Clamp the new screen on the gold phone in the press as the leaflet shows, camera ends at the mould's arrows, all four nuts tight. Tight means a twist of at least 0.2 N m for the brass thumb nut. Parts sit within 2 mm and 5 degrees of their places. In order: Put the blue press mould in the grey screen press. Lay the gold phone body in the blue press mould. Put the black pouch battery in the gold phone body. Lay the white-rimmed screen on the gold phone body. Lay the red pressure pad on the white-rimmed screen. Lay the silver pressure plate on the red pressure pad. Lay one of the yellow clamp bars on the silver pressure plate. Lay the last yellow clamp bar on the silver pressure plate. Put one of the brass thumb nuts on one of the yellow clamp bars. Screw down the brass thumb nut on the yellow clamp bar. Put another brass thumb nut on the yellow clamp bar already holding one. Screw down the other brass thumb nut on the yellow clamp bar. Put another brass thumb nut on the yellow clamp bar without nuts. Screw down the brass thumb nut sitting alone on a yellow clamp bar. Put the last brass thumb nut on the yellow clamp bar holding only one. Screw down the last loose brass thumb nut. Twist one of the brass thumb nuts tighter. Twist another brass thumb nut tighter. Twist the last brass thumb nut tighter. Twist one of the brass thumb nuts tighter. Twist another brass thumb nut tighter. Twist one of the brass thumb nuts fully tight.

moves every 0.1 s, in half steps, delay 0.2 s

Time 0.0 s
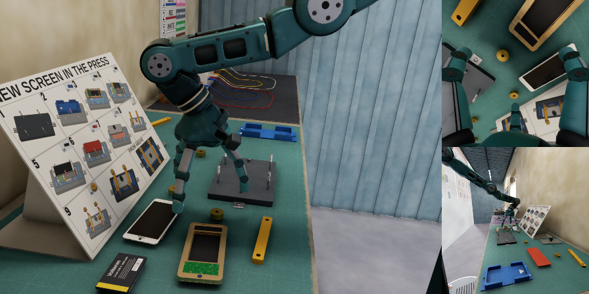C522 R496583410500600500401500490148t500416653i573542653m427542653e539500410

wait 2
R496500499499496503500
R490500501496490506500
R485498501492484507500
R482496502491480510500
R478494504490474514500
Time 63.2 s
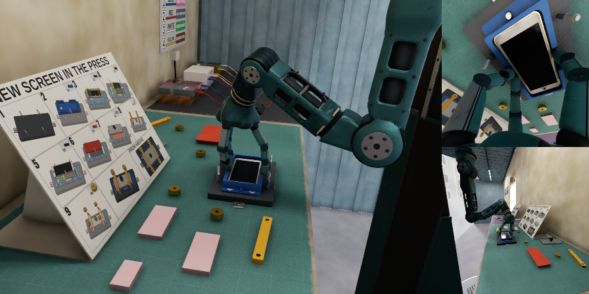C522 R513589454493600494536496407049t500488653i566538654m491505653e578557416

R543498490509500491500t500503499i503502499
R528512493
R508520497
R500516500i502501500
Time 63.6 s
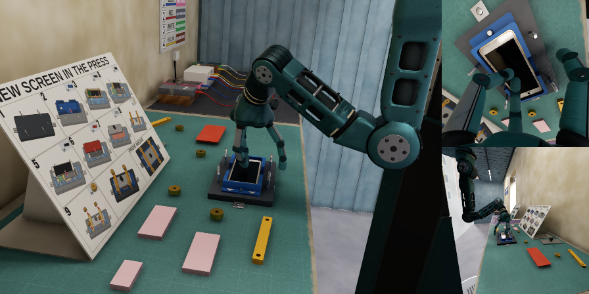C522 R522588452500600500535500406051t500489653i570540653m491505653e584557414

hold
R498500502i502501500
R496500504i502501499
R495500507m499500500
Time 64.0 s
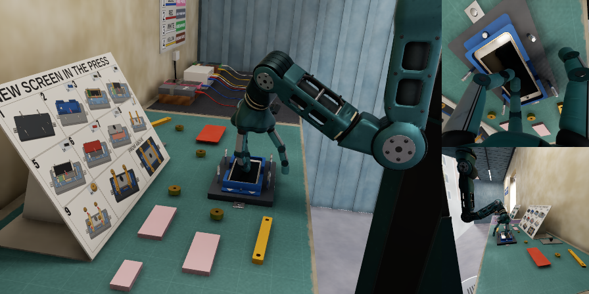C522 R523590452500600500535500406053t500490653i572542653m492505653e586557413

R495500507
R495500507
R495500507m499501500
R498500504500502500500
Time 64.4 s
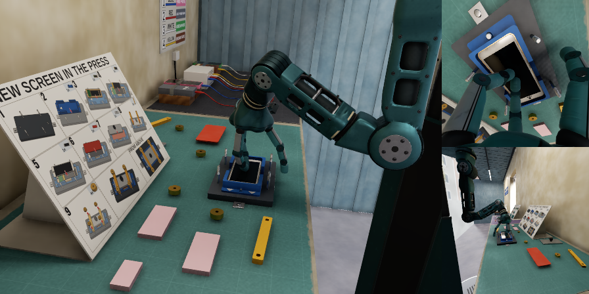C522 R522590453500600500535500407054t500490652i574543652m491505652e585557414

R500498500m499500500
R500492500m501500500
R500486500
R500476500
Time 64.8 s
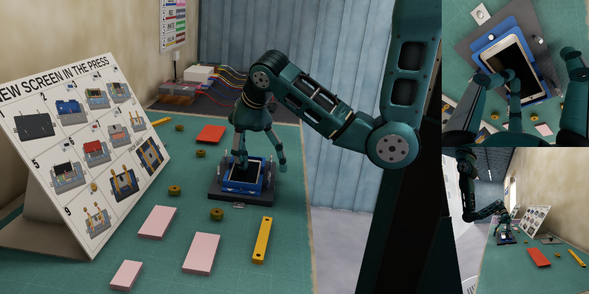C522 R521590454500600500535500406055t500490652i574543652m490506652e584557414

R500470500
R500472500
R500478500
R500488500
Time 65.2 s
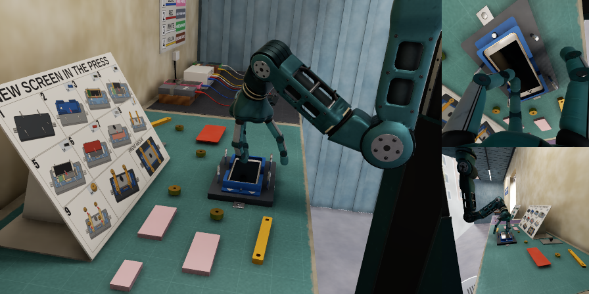C522 R521584454500600500535500406054t500490652i574543652m491505652e582557415

hold
hold
R497486506
R492474521
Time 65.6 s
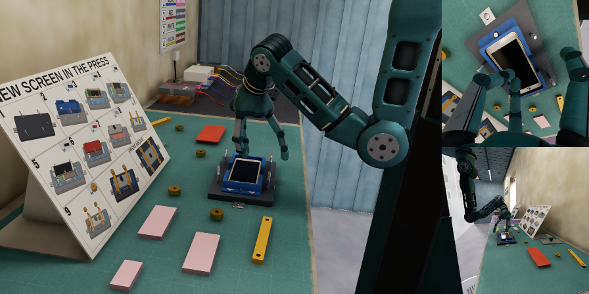C522 R521582454500600500535500406054t500490652i574543652m491505652e580557415

R478482550
R467498577
R457510598
R454514611502502500500
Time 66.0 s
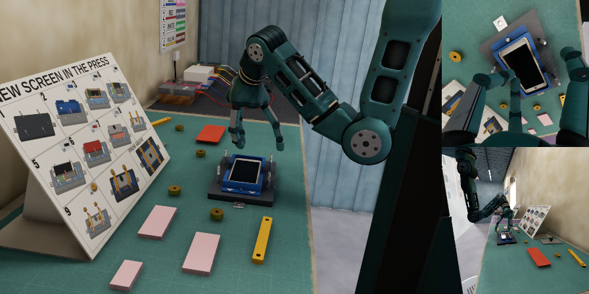C522 R518579462500600500535500406054t500490652i574543652m491505652e574557418

R452516615
R452516613
R452516613
R452518613502502502500
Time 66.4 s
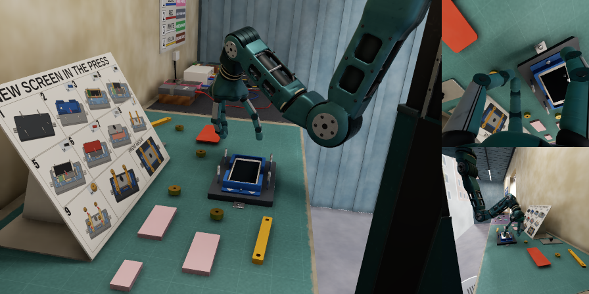C522 R508582486501600499534499406054t500490652i574543652m491505652e561554430

R452518613
R454516611
R457516598
R465518582502502502500
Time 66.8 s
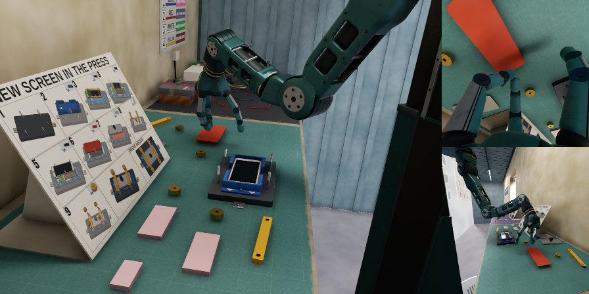C522 R499585507501600499533499406054t500490652i574543652m491505652e549546446

R475518555
R485518532
R493514511
hold
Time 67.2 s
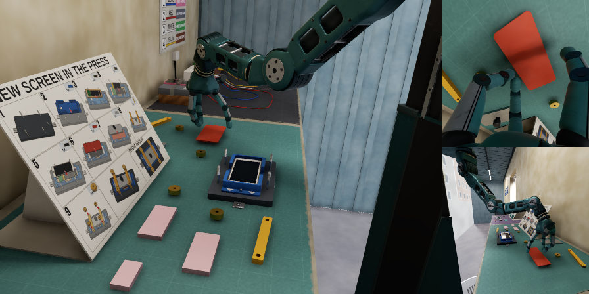C522 R491590526501600499532499405054t500490652i574543652m491505652e540535460

hold
R498500500
hold
hold
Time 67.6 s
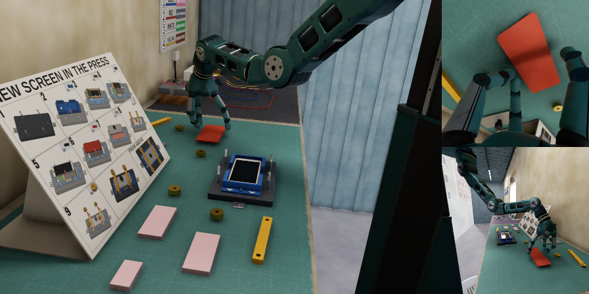C522 R490591527500600500532500405054t500490652i574543652m491505652e540534461

R500512498
R500524498500498500500
R502526498
R504520500
R504512500
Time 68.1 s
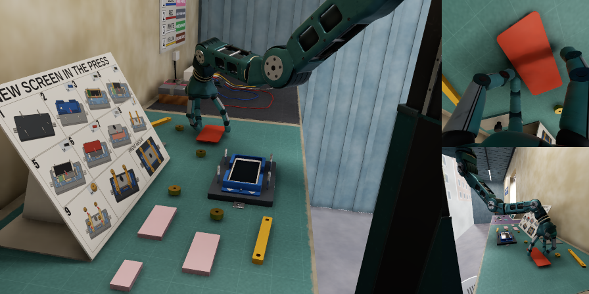C522 R490594527500600500533500406054t500490652i574543652m491505652e539533461

hold
hold
Ri497499500
hold
Ri496498501
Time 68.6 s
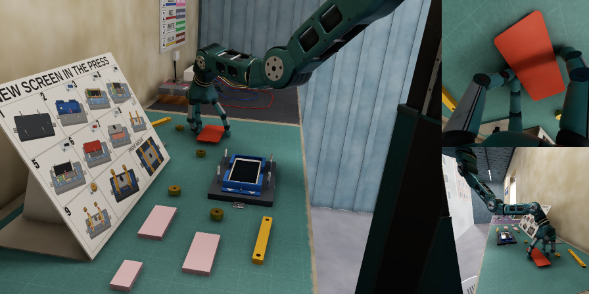C522 R491596527500600500533500406054t500490652i574543652m491505652e540534461

Ri495497501
hold
Ri496498500
Ri496498500
Ri496498500
Ri494497501
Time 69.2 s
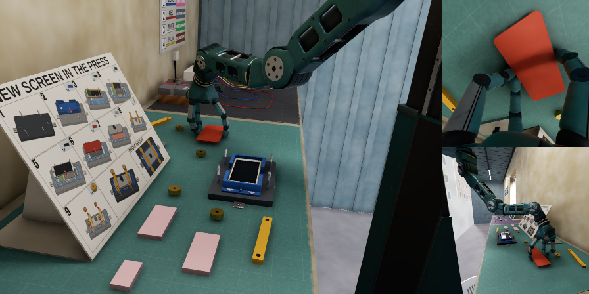C522 R491596527500600500533500406049t500490652i567539653m491505652e540534461

Ri492496501
hold
Rt500501500
hold
R500488500
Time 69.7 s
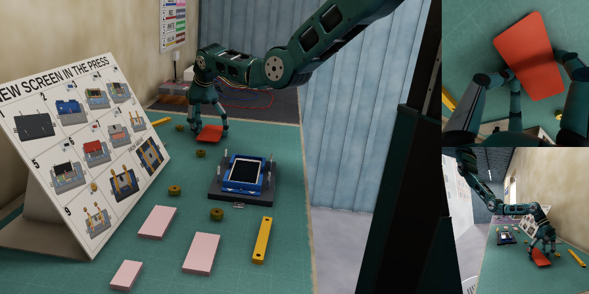C522 R491596527500600500533500406048t500489653i565538652m491505653e540534461

R502474496
R505460484
R509452467
R518458434
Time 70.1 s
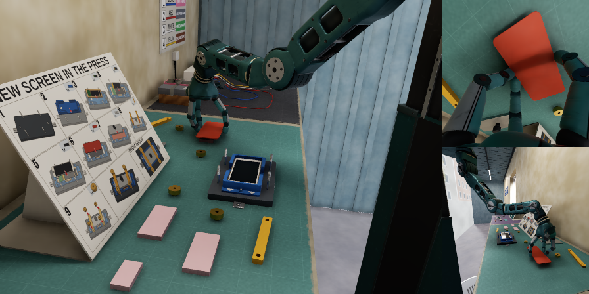C522 R491593526500600500533500406048t500489653i565538652m491505653e540534460

R529468401
R534478384498498500500
R535482380
R535486378
